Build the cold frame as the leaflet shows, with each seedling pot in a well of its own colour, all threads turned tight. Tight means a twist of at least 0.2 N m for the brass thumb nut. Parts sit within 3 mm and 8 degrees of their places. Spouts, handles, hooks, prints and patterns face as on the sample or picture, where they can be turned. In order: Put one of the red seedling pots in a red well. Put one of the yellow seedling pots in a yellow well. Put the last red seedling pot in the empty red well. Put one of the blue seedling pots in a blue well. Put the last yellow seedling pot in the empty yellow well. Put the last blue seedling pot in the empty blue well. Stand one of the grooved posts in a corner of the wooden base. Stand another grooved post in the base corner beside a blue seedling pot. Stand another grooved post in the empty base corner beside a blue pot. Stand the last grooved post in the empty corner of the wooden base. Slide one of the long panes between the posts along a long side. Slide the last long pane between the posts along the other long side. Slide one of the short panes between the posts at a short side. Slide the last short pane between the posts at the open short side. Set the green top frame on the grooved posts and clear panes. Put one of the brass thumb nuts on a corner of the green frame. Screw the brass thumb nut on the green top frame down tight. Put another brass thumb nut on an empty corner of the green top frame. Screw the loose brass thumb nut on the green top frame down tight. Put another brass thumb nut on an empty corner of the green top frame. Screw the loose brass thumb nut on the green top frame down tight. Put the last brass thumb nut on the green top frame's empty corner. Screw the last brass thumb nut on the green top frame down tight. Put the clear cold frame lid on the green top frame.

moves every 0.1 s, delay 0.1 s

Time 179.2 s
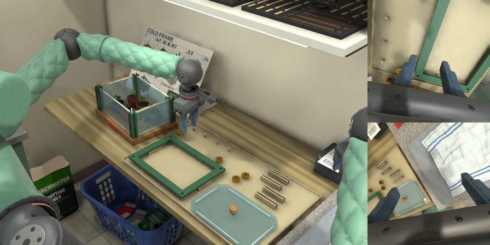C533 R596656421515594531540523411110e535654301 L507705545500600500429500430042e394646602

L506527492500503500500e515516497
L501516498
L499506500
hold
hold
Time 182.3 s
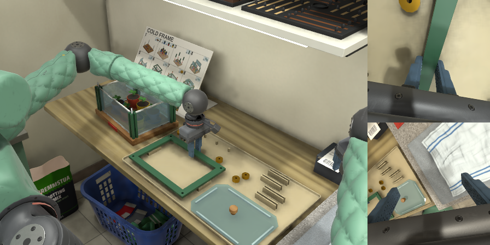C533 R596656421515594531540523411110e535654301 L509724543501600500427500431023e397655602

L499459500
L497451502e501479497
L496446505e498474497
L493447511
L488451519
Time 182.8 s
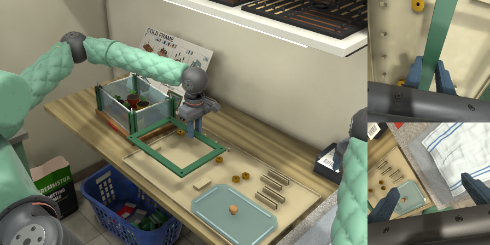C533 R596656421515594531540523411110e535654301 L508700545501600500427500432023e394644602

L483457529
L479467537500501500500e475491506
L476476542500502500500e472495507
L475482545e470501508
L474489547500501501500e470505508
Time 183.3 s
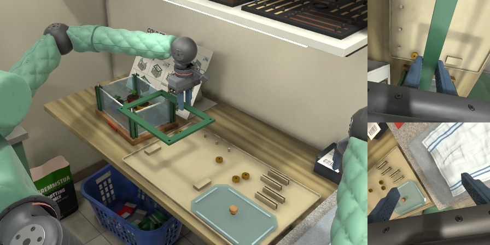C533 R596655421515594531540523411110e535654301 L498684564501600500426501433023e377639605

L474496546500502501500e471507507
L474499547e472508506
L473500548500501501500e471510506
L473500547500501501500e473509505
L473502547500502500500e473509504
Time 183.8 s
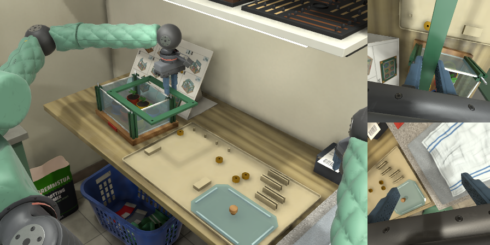C533 R596655421515594531540523411110e535654300 L483684591500600500423500436023e359643609

L473503548500502500500e474509503
L474503547e479508502
L474504546500501501500e481507501
L475506544e483508501
L480507535500501500500e488509501
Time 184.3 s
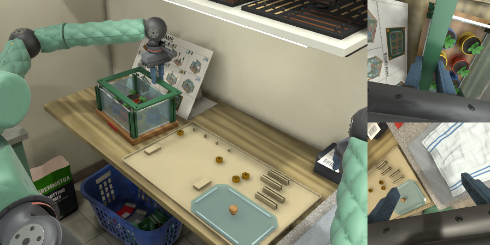C533 R596656421515594531540523411110e535654300 L471687613500600500422500438023e344647609

L486507524e494507501
L492507512
L496502505
hold
hold
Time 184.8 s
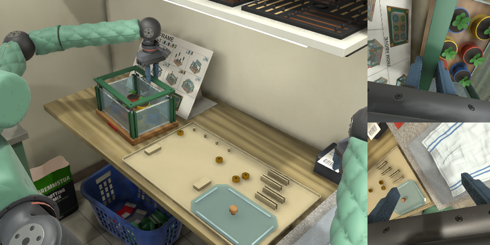C533 R596656421515594531540523411110e535654300 L467690620501600500421501438023e341649609

hold
L498502499
L498506500
L498510500
L498511500499499501500
L498510499
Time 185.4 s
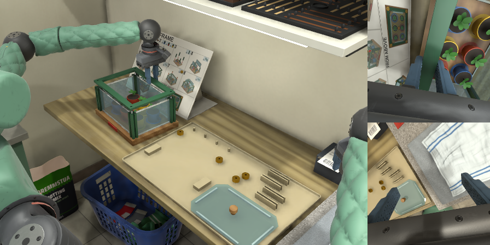C533 R596656421515594531540523411110e535654300 L467694620501600500422500438023e340650610

L499508499
L499504500
L498501500500500500500
hold
hold
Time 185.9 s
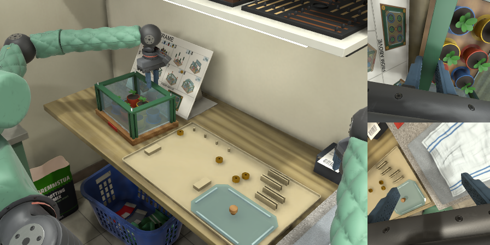C533 R596656421515594531540523411110e535654300 L467697620500600500422500438023e340651610

L499499500500500500518
hold
hold
hold
L498497500
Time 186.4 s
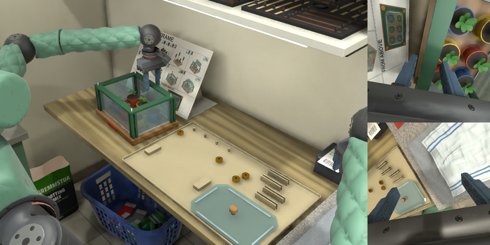C533 R596656421515594531540523411110e535654300 L467697620500600500422500438041e340651610

L498489500
L499480499
L503473495e512488499
L508472488500499500500
L518478476500497500500
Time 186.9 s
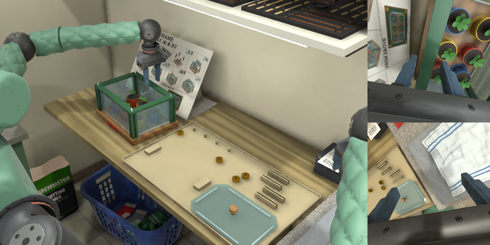C533 R596655421515594531540523411110e535654300 L469687618500600500422500437041e343647609

L526487465500493500500
L532494457500488500500e539491498
L534498455500484500500e541491497
L533501456500482500500e543493496
L532504456500482500500e544496495
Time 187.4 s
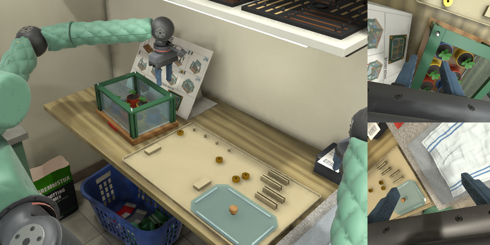C533 R596656421515594531540523411110e535654300 L486685597500600500438500421041e360642608

L532505457500482499500e544498494
L532504457500481499500e546497492
L533505456500481500500e545498491
L533505455499481500500e547498489
L533505456499481499500e548498487
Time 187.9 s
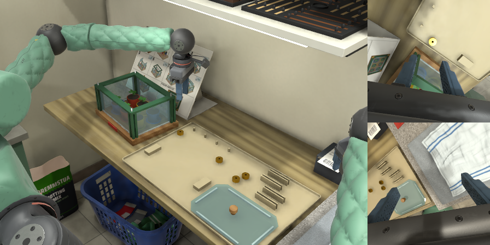C533 R596656421515594531540523411110e535654300 L504688574500600500468500405041e381640605

L532505457500481499500e547497485
L533505457500481500500e548498483
L532505457500482500500e549499481
L532505457500482500500e549500479
L533506455500481499500e549500477
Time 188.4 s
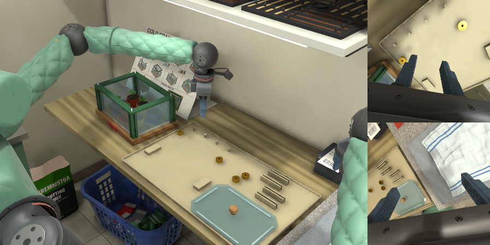C533 R596656421515594531540523411110e535654301 L520691553499600500498500400041e404637596

L533506456500481499500e548501475
L532507457500481499500e547501473
L532510457500482499500e547506472
L531512459500483499500e545506471
L530519459499486500500e545511470
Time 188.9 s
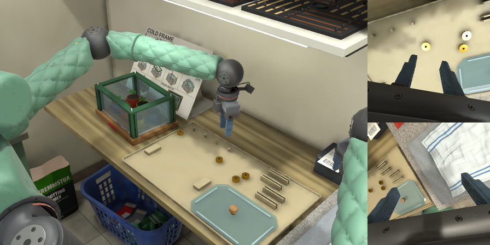C533 R596656421515594531540523411110e535654301 L539696530500600500532500405041e426636583

L528524463500490500500e541515471
L523532469500494499500e536521475
L517536476500497499500e529524480
L509530487e520523487
L502523494e513518492
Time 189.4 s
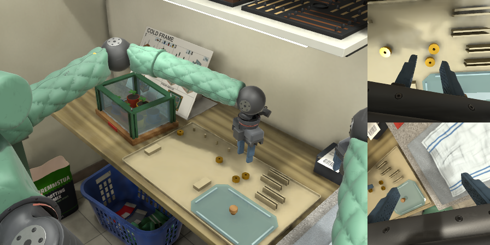C533 R596656421515594531540523411110e535654301 L552712514500600500545500411041e441644574

L499510500
hold
hold
hold
hold
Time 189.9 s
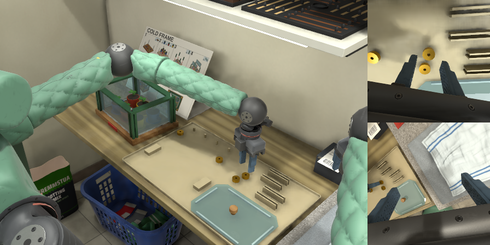C533 R596655421515594531540523411110e535654301 L552716513500600500545500411041e441646574

hold
hold
hold
hold
L498504500500496500500
L498511501500494500500
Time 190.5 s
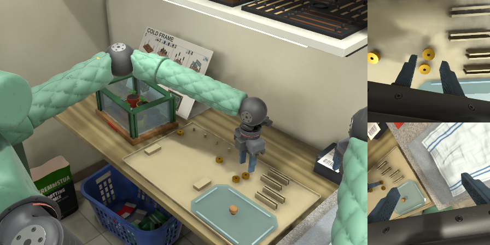C533 R596656421515594531540523411110e535654301 L552717514500600500547500412041e441646574

L498519501500495500500
L498522500
L498519500
L498512500e507510495
L498506500e506506495
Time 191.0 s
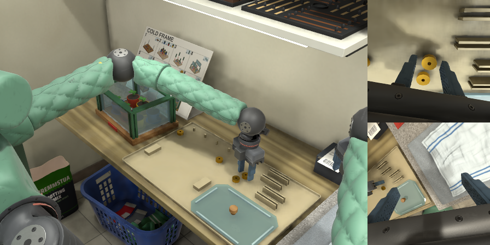C533 R596656421515594531540523411110e535654301 L552727514500600500551500414041e442651574

hold
hold
hold
L499498500500500500460
hold
hold
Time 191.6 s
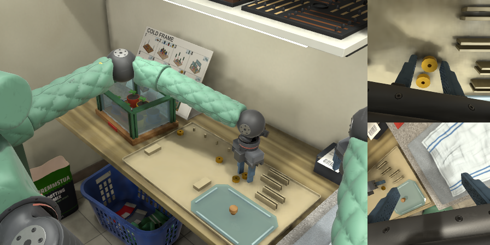C533 R596656421515594531540523411110e535654301 L552728514500600500551500414025e442651574

hold
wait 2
L498493500
L498484501
L496471504
L491459510500499500500e495484502
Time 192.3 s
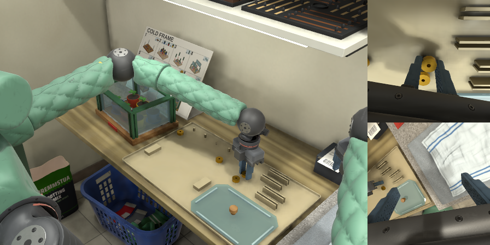C533 R596656421515594531540523411110e535654301 L552724514500600500551500414024e441648574

L485453518499498500500e487480508
L478455526499497500500e479481514
L473462533500494500500e474486518
L470469538500490500500e470488520
L468475541500486500500e469491520
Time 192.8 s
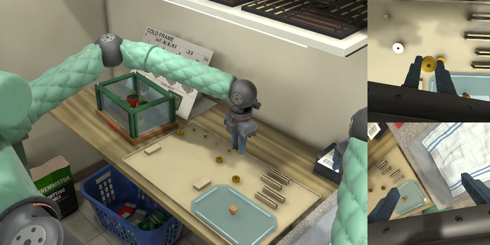C533 R596655421515594531540523411110e535654301 L542703526500600500557500417024e426637584

L466481541500483501500e467493520
L465484542500481501500e465495520
L465487543500481500500e465497519
L466489542500481500500e465498517
L466488543500480500500e464498516
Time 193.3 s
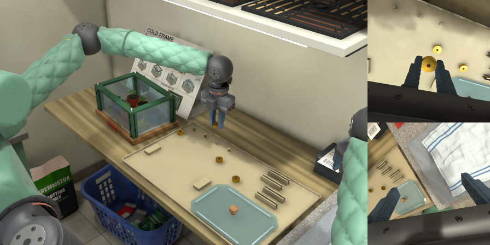C533 R596656421515594531540523411110e535654301 L525694548500600500579500439024e404633595

L466489542500481500500e466499514
L465488543500481500500e465499513
L466489541500481501500e467500511
L466489542500481501500e467501510
L465489543500481500500e466501509
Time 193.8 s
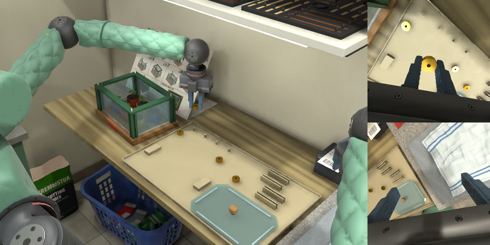C533 R596656421515594531540523411110e535654301 L507689570500600499596500471024e381631602

L466489542500481500500e467501508
L465489543500480500500e468502507
L466489542501481500500e470501505
L466489543501481500500e471502504
L466489542500481500500e472502503
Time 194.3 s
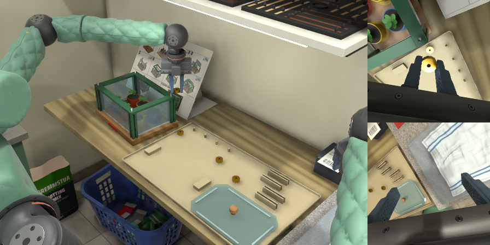C533 R596656421515594531540523411110e535654300 L489684592500600500600500506024e360631606

L466489542500481500500
L466489543500481501500
L465490543500481501500
L466490542500481500500e478504501
L466491542501481500500e478502500
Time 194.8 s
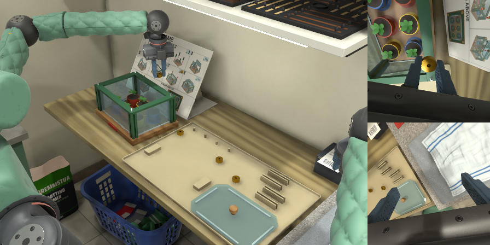C533 R596656421515594531540523411110e535654300 L472679614500600499592500539024e343633607

L465492543501481500500e479501499
L465496543500483500500
L464501544500485500500
L466509542500489500500
L471519535500494500500e488511501
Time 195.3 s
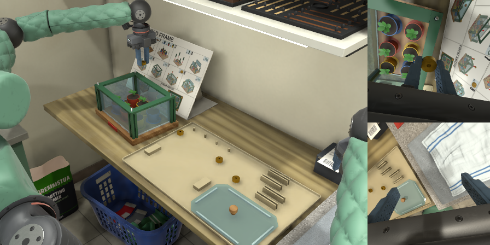C533 R596656421515594531540523411110e535654300 L454678637500600499576500565024e330637606

L478524526
L489522513501499500500
L495516504
hold
L499500499
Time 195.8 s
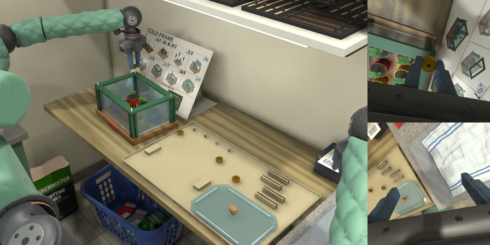C533 R596656422515594531540523411110e535654300 L446689646500600500573500569024e325641606

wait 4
L499499499
hold
hold
hold
L500501499
L500503499
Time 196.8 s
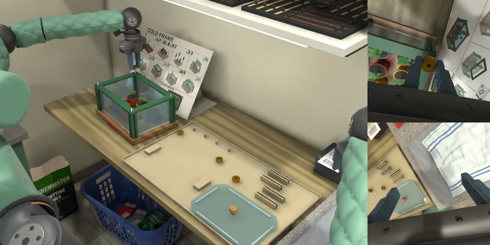C533 R596655421515594531540523411110e535654300 L446689646500600500573500568024e326641606

L500504499
L499504499
L499504499
L499504500
hold
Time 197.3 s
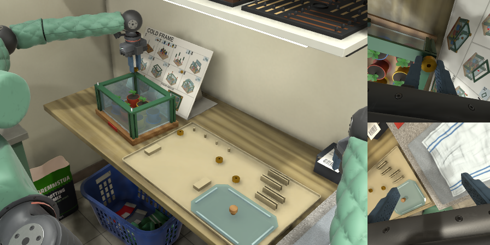C533 R596655422515594531540523411110e535654300 L447692646500600500573500568024e326642606

L499499499
hold
hold
L499499499500523500500e507500501
L499499499500546500500
L499499499500556500500e508503502
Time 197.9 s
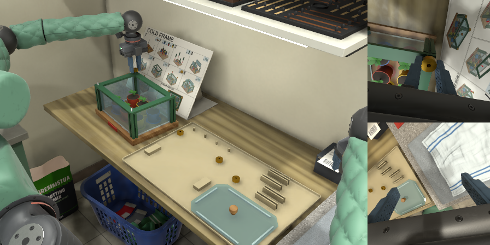C533 R596656421515594531540523411110e535654300 L447692646500600500591500542024e326642606

L499499499500557500500
L499499499500557500500e508503502
L499499499500557500500
L499499499500557500500e508502502
L499499499500556500500
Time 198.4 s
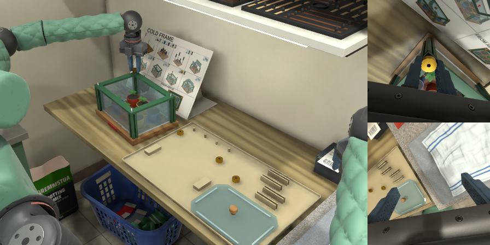C533 R596655421515594531540523411110e535654300 L446692646500600500583500444024e325644607

L500499499500557500500e509502502
L500499499500557500500
L500499499500557500500e506502501
L500499499500558500500
L500499499500557500500
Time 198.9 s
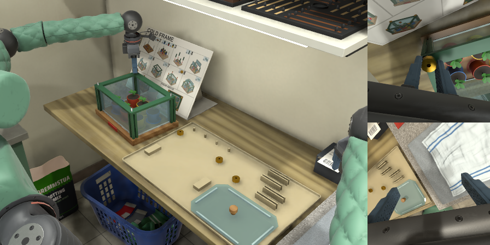C533 R596655422515594531540523411110e535654301 L446692646500600500483500402024e326645607

L500499499499557500500e508504502
L500499499499556500500
L500499498500556500500e507500501
L500499498500557500500
L500499498499557500500
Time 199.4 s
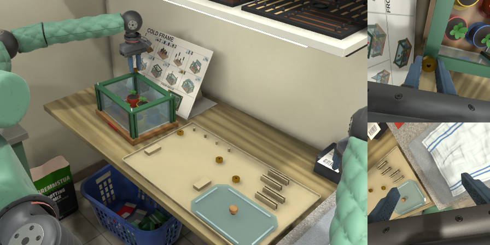C533 R596656422515594531540523411110e535654300 L446692646500600500411500454024e326647607

L500499498499557500500e508504502
L499499498500557500500
L499499498500558499500e505502501
L499499498499558500500
L499499498499558500500e507500501
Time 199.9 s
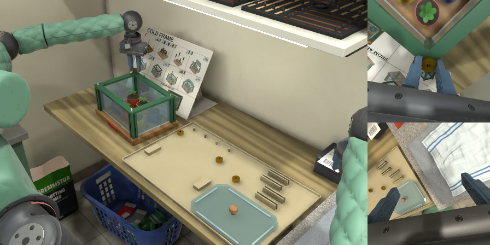C533 R596656421515594531540523411110e535654300 L447692646500600500415500553024e326648607

L499499498499554500500
L499499498500535500500
hold
L499499498499502500500
hold
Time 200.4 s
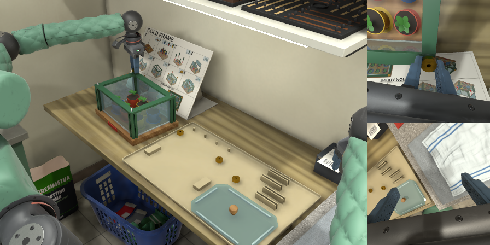C533 R596655421515594531540523411110e535654300 L447692646500600500453500588024e326649607

hold
L499498499500500500500
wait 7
L499499499500500500511
hold
hold
hold
hold
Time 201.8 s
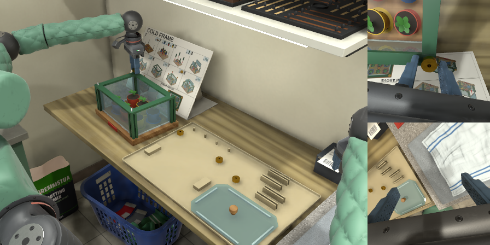C533 R596655421515594531540523411110e535654300 L447692645500600500453500588035e326649608

L499499500500486500500
L499499500499466500500
L499499499500452500500e507499501
L498499499500446500500
L498499499500445500500e504497500
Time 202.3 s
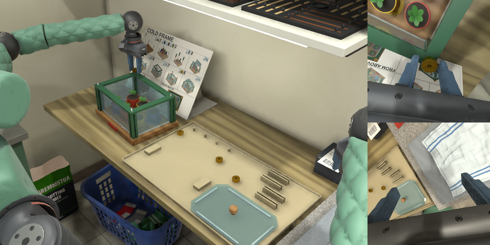C533 R596655421515594531540523411110e535654300 L447692645500600500411500546035e326648608

L499499500500443500500
L499498500500444500500e508497501
L499499500500443500500
L499499500501443500500e507498501
L499499499500442500500
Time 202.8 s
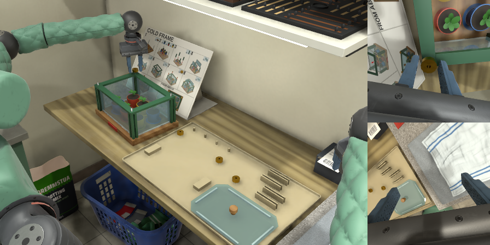C533 R596656421515594531540523411110e535654300 L447692646500600500415500448035e326647607

L499498499500443500500e508497501
L498499500500443500500
L499498500500442500500e506495500
L499499500500443500500
L499498500500444500500
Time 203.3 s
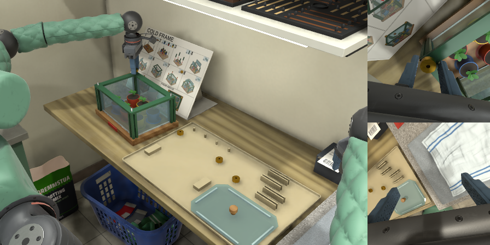C533 R596656421515594531540523411110e535654301 L447692645500600500512500401035e326646607

L499499500500444500500e508497501
L499499500500444500500
L499498499500443500500e508497501
L498499499500444500500
L498499500500443500500e506495500
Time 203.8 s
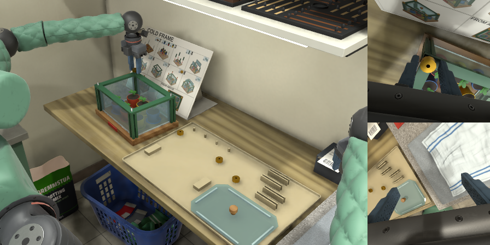C533 R596656421515594531540523411110e535654300 L447692645500600500591500459035e326645607

L499499500500444500500
L499498499500444500500
L499499499500444500500e508497501
L498499500500444500500
L499498500500443500500e506496500
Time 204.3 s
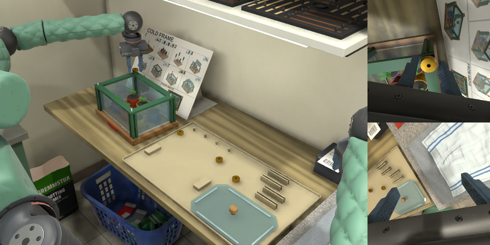C533 R596655421515594531540523411110e535654300 L447692645500600500588500548035e326643607

L498499500500444500500
L499498500500442500500e506496500
L499499500500442500500
L499499500501453500500
L499500499500475500500
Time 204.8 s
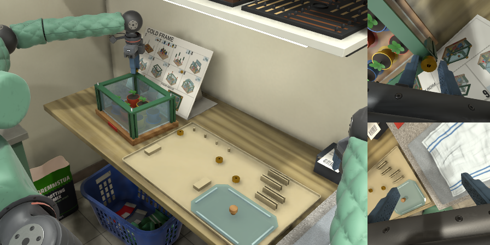C533 R596655421515594531540523411110e535654301 L447692646500600500510500600035e326641606

L499499499500492500500
hold
hold
L499498500500501500465
hold
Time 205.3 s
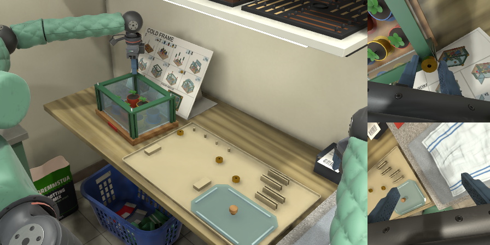C533 R596656421515594531540523411110e535654301 L447692646500600500503500600029e326641606

hold
hold
L498499499500510499500e506498501
L498499499500532499500
L498499499500549500500
